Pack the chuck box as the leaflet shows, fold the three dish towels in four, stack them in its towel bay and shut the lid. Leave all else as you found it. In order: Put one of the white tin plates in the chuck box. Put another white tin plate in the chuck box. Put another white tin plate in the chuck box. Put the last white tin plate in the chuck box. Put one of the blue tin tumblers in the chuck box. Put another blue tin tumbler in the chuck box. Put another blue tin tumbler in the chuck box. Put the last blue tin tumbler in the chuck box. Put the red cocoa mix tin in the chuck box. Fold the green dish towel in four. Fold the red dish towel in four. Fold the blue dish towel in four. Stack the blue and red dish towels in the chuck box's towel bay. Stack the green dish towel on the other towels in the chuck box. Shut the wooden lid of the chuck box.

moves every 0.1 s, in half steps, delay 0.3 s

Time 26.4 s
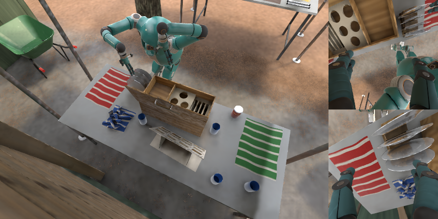C560 R410784514501600501569500428126t500425646i512574647m488574647e367735574 L492727490500600501431500572126t500575645i512426647m488426647e558695512

hold
E491505
E468516
E435533
E401550
E376563
E363570
E364569
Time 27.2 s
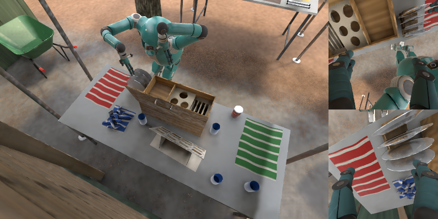C560 R410784514501600501569500428126t500425646i512574647m488574647e367735574 L492728490500600501431500572126t500575645i512426647m488426647e558695512

E380561
E408546
E444528
hold
hold
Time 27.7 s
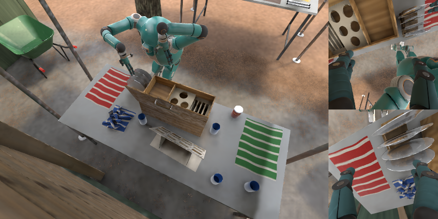C560 R410784514501600501569500428126t500425646i512574647m488574647e367735574 L492727490500600501431500572126t500575645i512426647m488426647e558695512

hold
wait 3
E502501
E517505
E546514
E581524
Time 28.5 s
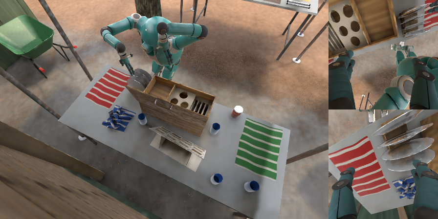C560 R410784514501600501569500428126t500425646i512574647m488574647e367735574 L492727490500600501431500572126t500575645i512426647m488426647e558695512

E610532
E628538
E630538
E617535
E590526
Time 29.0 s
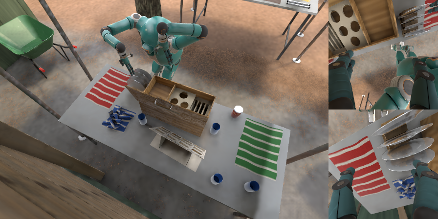C560 R410784514501600501569500428126t500425646i512574647m488574647e367735574 L492727490500600501431500572126t500575645i512426647m488426647e558695512

E554516
hold
hold
hold
hold
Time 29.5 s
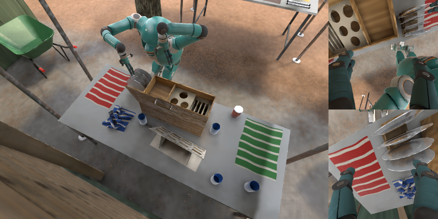C560 R410784514501600501569500428126t500425646i512574647m488574647e367735574 L492727490500600501431500572126t500575645i512426647m488426647e558695512

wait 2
R500496500 L500498500
R500482500498500502500e506504500 L502484504498500502500e506510468
R500460500e514498504 L506464506e511508448
R502444500498500502500e522480508 L508450504498500504500e508488456
R502444502e528474510 L506448504e504466480
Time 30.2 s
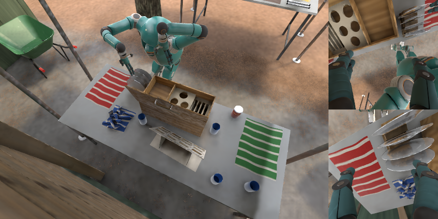C560 R410784514501600501569500428126t500425646i512574647m488574647e367735574 L492727490500600501431500572126t500575645i512426647m488426647e558695512

R500450504500500502500e530476512 L502452504e504448504
R500464502500500500500e534482516 L498462498e502436524
R498488500502500498500e538492518 L492482492502500498500e500430534
R498510498504500496500e526512508 L490502490504500496500e492456518
R498516498e510518500 Le492488500
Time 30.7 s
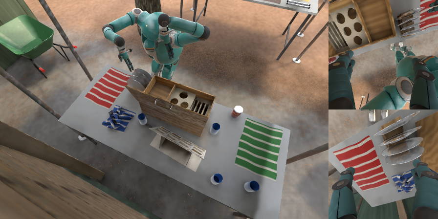C560 R411770514498600499569500428126t500425646i512574647m488574647e373730576 L494714491498600499431499572126t500575645i512426647m488426647e560690505

L496508494
hold
L502496502
R500494504 L500500502500496500500
R496486506498500502500e490480508 L492506500500484502500
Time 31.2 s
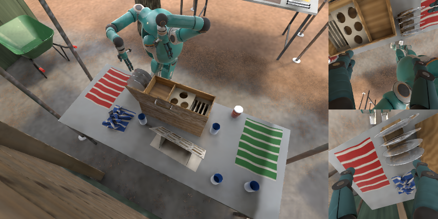C560 R410770514501600501569500428126t500425646i512574647m488574647e379732578 L492713489500600501431499572126t500575645i512426647m488426647e559680509

R490478510498500504500e484464514 L484510498500470504500
R488474514496500504500e482456520 L482510498500464504500
R490472516e484456522 L482508500498464504500
R490472516496500502500e486456522 L482510500498464504500
R488476516496500504500e486460522 L482512498500464504500
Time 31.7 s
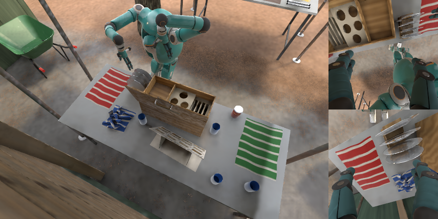C560 R409767515499600500569500428126t500425646i512574647m488574647e377728579 L490714489499600501423498563126t500575645i512426647m488426647e559680509

R488478518e486472520 L482510498500464504500
R486480518498500502500e486480520 L482510498500464504500e494496502
R484480520496502504500e486476524 L482510500498464506500e496502492
R484482520e486470528 L482510500498464506500e498506488
R484486522498500502500e486476528 L482510498500464504500e494502490
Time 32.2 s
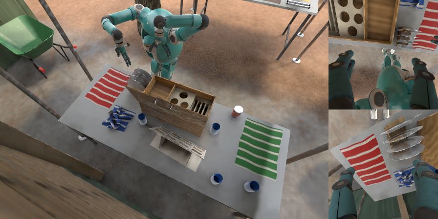C560 R406761519496600497569500428126t500425646i512574647m488574647e373717585 L485717489495600499406496534126t500575645i512426647m488426647e556676513

R482490522498500502500 L480512498500466504500e490498496
R480492522498500504500 L480510498500464506500e492498498
R480494524 L482512500500464504500e494502492
R480492524498500502500 L482510500500464504500e492502490
R480494522498500502500 L480512498500464506500e492500492
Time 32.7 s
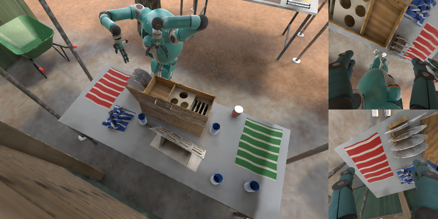C560 R402757525494600494569500427126t500425646i512574647m488574647e369712592 L480720488492600496400492501126t500575645i512426647m488426647e555676511

R480496522498500502500 L480514498500464506500e490496498
R480494522498500502500 L480512498500466504500e490496498
R480496524498500502500 L480514498502464504500e488500492
R480494524498500502500 L480512498502464506500e490502490
R480496524498500502500 L480514498502464506500e490502492
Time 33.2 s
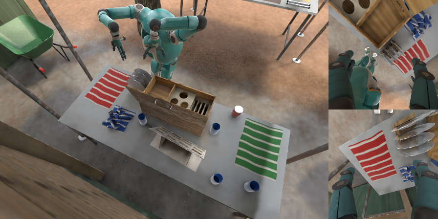C560 R396755531491599492569500427126t500425646i512574647m488574647e365711600 L475723488490599493406488467126t500575645i512426647m488426647e552676510

R482496522498500502500 L478516498502464506500e486496496
R480498522498500502500 L478516498502466506500e486498494
R480492522498500504500 L478512498502466506500e488500492
R480498524 L478518498502464506500e486502490
R480496524498500502500 L478518498502464506500e486504488
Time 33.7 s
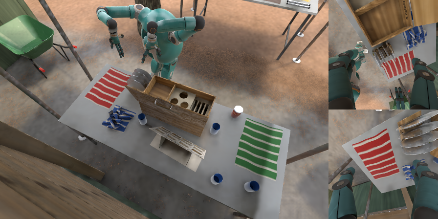C560 R391755537490599490569500427126t500425646i512574647m488574647e361711607 L469727487488599491423486437126t500575645i512426647m488426647e548675508

R480494524498500502500 L476518498504466508500e486504488
R480494522498500502500 L476518498504466508500e484504488
R480496522498500502500 L478518498504464508500e484498496
R480498524498500502500 L476520498504464508500e484500494
R480496524498500502500 L476518498504466506500e484502490
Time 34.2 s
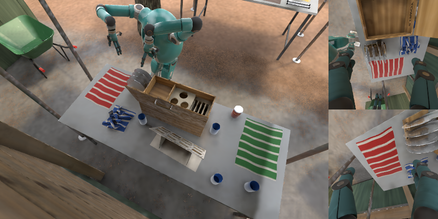C560 R385753544487598488569500427126t500425646i512574647m488574647e359711615 L463732487486598489449483416126t500575645i512426647m488426647e544676505

R480494522498500502500 L476518498504466506500e482504488
R480494522498500504500 L476518498504464508500e484504490
R480498524 L478522498504464508500e482506488
R480494524498500502500 L478518498504466508500e482506488
R480494522498500502500 L476516498504466508500e482504490
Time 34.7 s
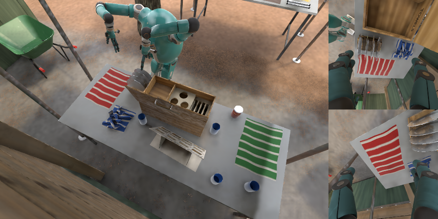C560 R380751550485598485569500427126t500425646i512574647m488574647e357710624 L456737486484598487480484403126t500575645i512426647m488426647e540676503

R480498522498500502500 L476520498504464506500e478506488
R480498522498500502500 L476520498504464508500e478508488
R480494524498500502500 L476518498504464508500e480506490
R482496524498500502500 L478518498504466508500e478506490
R482494524 L476518498502466508500e478504492
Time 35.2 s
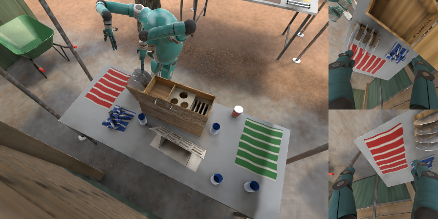C560 R375751556483597484569500427126t500425646i512574647m488574647e356711632 L450742485482597485515488402126t500575645i512426647m488426647e534677500

R482498520500500502500 L478518498504468506500e476508490
R488500512500500502500 L486512498502480504500e486508490
hold
hold
hold
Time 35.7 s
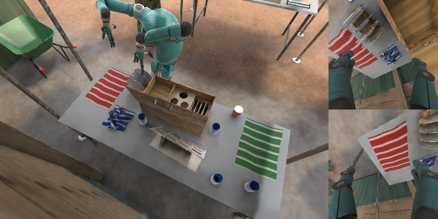C560 R370750562481597482569500428126t500425646i512574647m488574647e356710641 L443747485481597482546493411126t500575645i512426647m488426647e528679498

hold
hold
hold
R500498500 L500498500
hold
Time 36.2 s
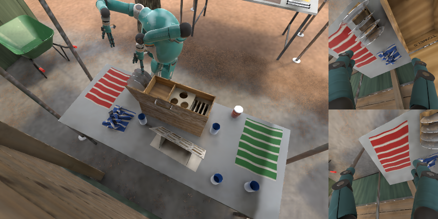C560 R369749563481596482569500427126t500425646i512574647m488574647e356710642 L443747485481596481549493413126t500575645i512426647m488426647e528679497

hold
hold
B500500505
B500500518
B500500534
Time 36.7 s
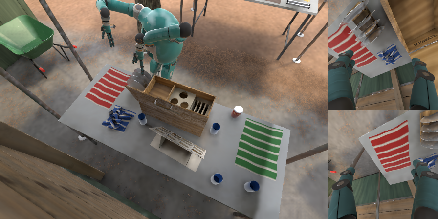C560 R369749563481596482569500427126t500425646i512574647m488574647e356710642 L443747485481596481548493413126t500575645i512426647m488426647e528679497

B500500549
B500500561
B500500567
B500500568
B500500564
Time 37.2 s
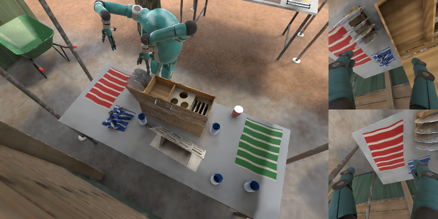C560 R374749550483596480577500436126t500425646i512574647m488574647e353710630 L456747481483596479558493419126t500575645i512426647m488426647e537679502

B500500554
B500500541
R498500499 B500500526
hold
B500502500
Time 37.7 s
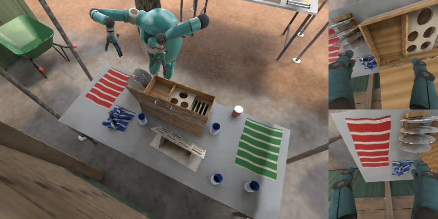C560 R388749527488597477589500455126t500425646i512574647m488574647e349710599 L484747479488596476575493434126t500575645i512426647m488426647e558679518

B500505498
B500508500
B500511501
B500514500
B500516500
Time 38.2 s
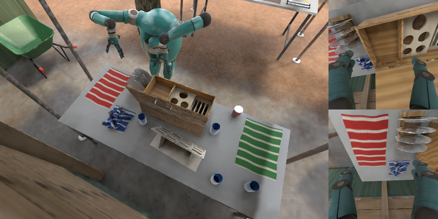C560 R390749524489596476591500458126t500425646i512574647m488574647e349710593 L488747479489596476577493437126t500575645i512426647m488426647e562679522

B500519500
B500522500
B500524500
B500526500
B500529500
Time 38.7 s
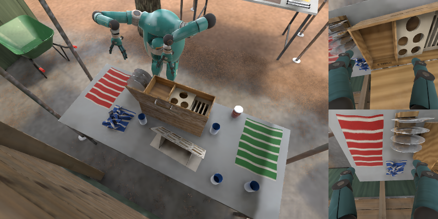C560 R398749521489596476591500458126t500425646i512574647m488574647e357710590 L496747475489596476577493437126t500575645i512426647m488426647e569679518

B500531500
B500532500
B500534500
B500536500
B500537500
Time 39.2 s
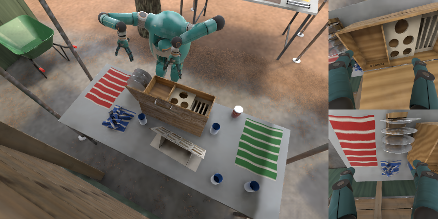C560 R412749514489596476591500458126t500425646i512574647m488574647e370710584 L510747469489596476577493437126t500575645i512426647m488426647e583679512

B500538500
B500538500
B500539500
B500540500
B500540500
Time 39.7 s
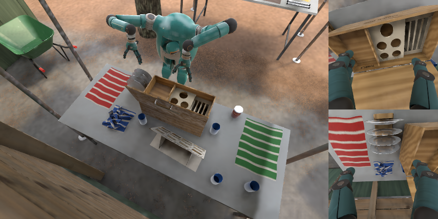C560 R430749506489596476591500458126t500425646i512574647m488574647e388710575 L528747460489596476577493437126t500575645i512426647m488426647e600679504

B500539500
B500539500
B500539500
B500538500
B500537500
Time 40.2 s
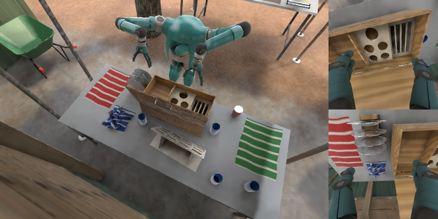C560 R450749496489596476591500458126t500425646i512574647m488574647e407710566 L547747451489596476577493437126t500575645i512426647m488426647e620679495

B500536500
B500535500
B500533500
B500531500
B500529500
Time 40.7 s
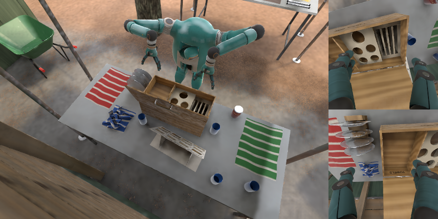C560 R468749488489596476591500458126t500425646i512574647m488574647e426710558 L566747443489596476577493437126t500575645i512426647m488426647e638679486

B500527500
B500525500
B500523500
B500520500
B500517500
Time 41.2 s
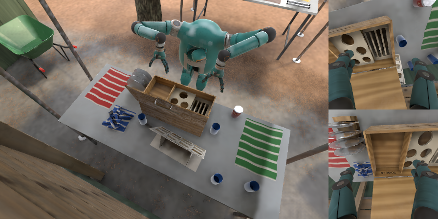C560 R483749481489596476591500458126t500425646i512574647m488574647e441710551 L580747436489596476577493437126t500575645i512426647m488426647e653679479

B500514500
B500512500
B500509500
B500506500
hold
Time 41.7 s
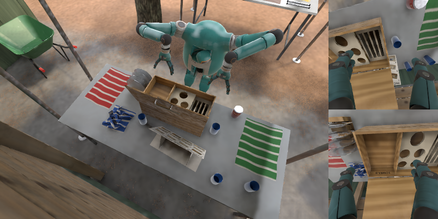C560 R492749477489596476591500458126t500425646i512574647m488574647e450710546 L589747432489596476577493437126t500575645i512426647m488426647e663679475

hold
hold
hold
hold
hold
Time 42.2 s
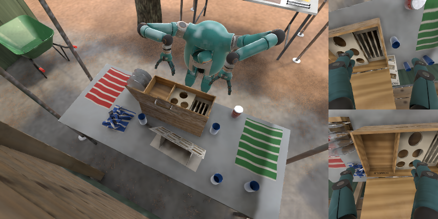C560 R493749476489596476591500458126t500425646i512574647m488574647e453710545 L591747431489596476577493437126t500575645i512426647m488426647e665679474

E488497
E463491
E436484
E422481
E431484
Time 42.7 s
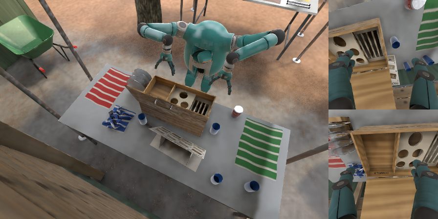C560 R493749476489596476591500458126t500425646i512574647m488574647e453710545 L591747431489596476577493437126t500575645i512426647m488426647e665679474

hold
hold
hold
hold
hold
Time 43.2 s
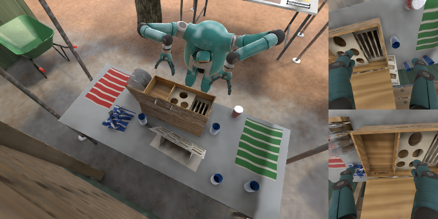C560 R493749476489596476591500458126t500425646i512574647m488574647e453710545 L591747431489596476577493437126t500575645i512426647m488426647e665679474

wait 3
L502498496
L508494490498500500500
L516488484494500500500
L524482476492500502500e518496514
L530478470490502502500e522494518
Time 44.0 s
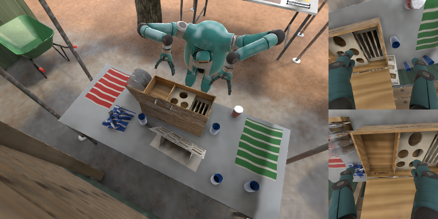C560 R493749476489596476591500458126t500425646i512574647m488574647e453710545 L591747430489596476577493437126t500575645i512426647m488426647e665679474

L536474464488502502500e526496520
L546470458486502502500e532500520
L554468454484502502500e538504522
L560464454484502502500e540506524
L566468452484502502500e542510524
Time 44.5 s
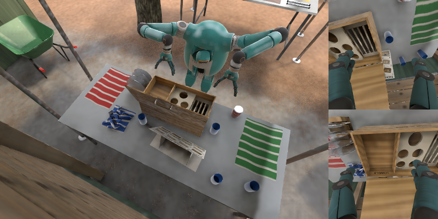C560 R493749476489597476591500458126t500425646i512574647m488574647e453710545 L599741422487594467576489437126t500575645i512426647m488426647e670679477

L570468452482502502500e546516524
L574468452482504502500e548520524
L576478454484506500500e546524520
L576484454484508500500e546530518
L574492456484508500500e544536514
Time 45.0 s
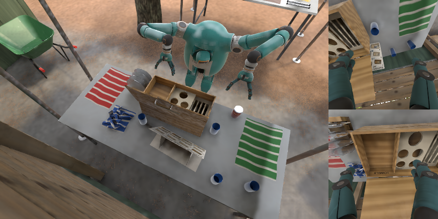C560 R493749476489596476591500458126t500425646i512574647m488574647e453710545 L616732409483587454575481437126t500575645i512426647m488426647e682681484

L570502458484510498500e542544506
L560508460486512498500e538546502
L550518460488514498500e532546496
L540530462488516496500e526550490
L526534462488520496500e522552484
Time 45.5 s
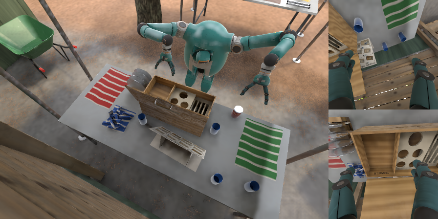C560 R493749476489596476591500458126t500425646i512574647m488574647e452710545 L636730397478580444569472434126t500575645i512426647m488426647e695691487

L510540462490522494500e514552476
L498542464490524492500e508548470
L484544466488526490500e500544468
L470538468488528490500e494536466
L460542470490528488500e488538460
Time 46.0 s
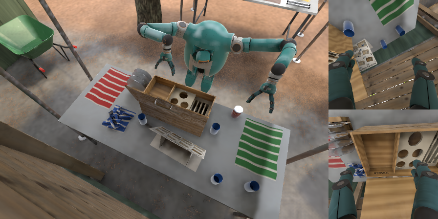C560 R493749476489596476591500458126t500425646i512574647m488574647e453710545 L643739387470575441555463425126t500575645i512426647m488426647e701705484

L452538472488528486500e482530458
Re500502498 L448536476488528486500e478524462
L444530480488530486500e476516464
L444520484488528486500e474512466
L444522486488526484500e472510466
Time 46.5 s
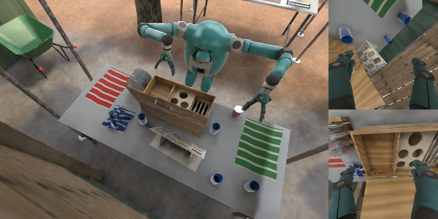C560 R493750476489597476591500458126t500425646i512574647m488574647e452710545 L633750379463573442529450418126t500575645i512426647m488426647e699716474

L446516488488524486500e472504470
L450514490490522486500e474502472
L456508492490520488500e476500476
L462508494490518490500e480498482
L470500496490514492500e484498486
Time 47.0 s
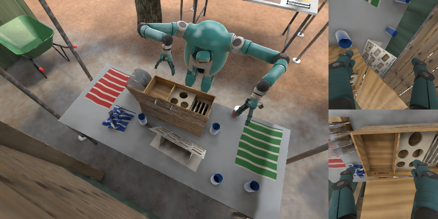C560 R493749476489597476591500458126t500425646i512574647m488574647e453710545 L618755375459572445500439421126t500575645i512426647m488426647e692719464

L476504498494512492500e486498488
L482506498498508494500
L490496498498504498500
hold
hold
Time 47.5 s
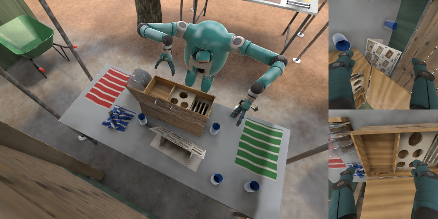C560 R493750476489597476591500458126t500425646i512574647m488574647e452710545 L609757373457572445483434426126t500575645i512426647m488426647e686719459

hold
hold
L500496502498500500500
L502492502
L502492502
hold
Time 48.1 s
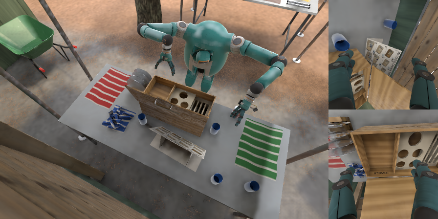C560 R493749476489596476591500458126t500425646i512574647m488574647e452710545 L608756373457572445482434427126t500575645i512426647m488426647e686718459

hold
hold
L476504468492504502500
L452518436486508504500
L440532422486512504500
L442534420484512504500
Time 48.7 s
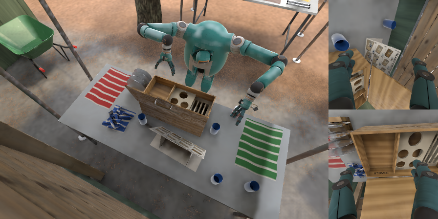C560 R493749476489596476591500458126t500425646i512574647m488574647e452710545 L609755373457571445482433428126t500575645i512426647m488426647e686718459

L444534420484510504500
L444534422484510504500
L442534420484510504500
L446534424484508502500
L466522452490504502500
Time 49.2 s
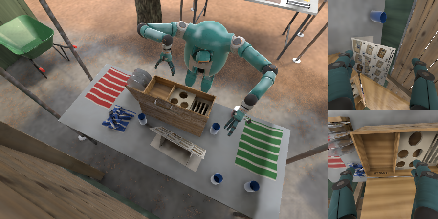C560 R493749476489596476591500458126t500425646i512574647m488574647e452710545 L594762354449563441478424439126t500575645i512426647m488426647e670729447

L488506484494502500500
hold
L502500500
hold
hold
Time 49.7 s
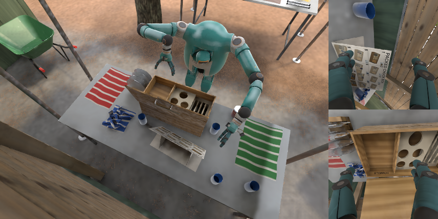C560 R493749476489596476591500458126t500425646i512574647m488574647e452710545 L583768339443555439476418448126t500575645i512426647m488426647e652738441

L500500500
hold
L502502500
L500506500
L500510500
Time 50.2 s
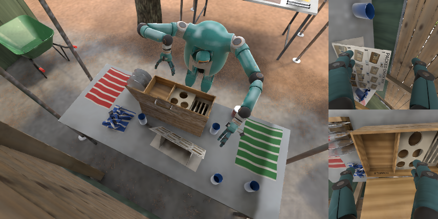C560 R493749476489596476591500458126t500425646i512574647m488574647e452710545 L583768339444555439476418449126t500575645i512426647m488426647e652738441

L500508500
hold
hold
L498520514506506488500
L494540528512514476500
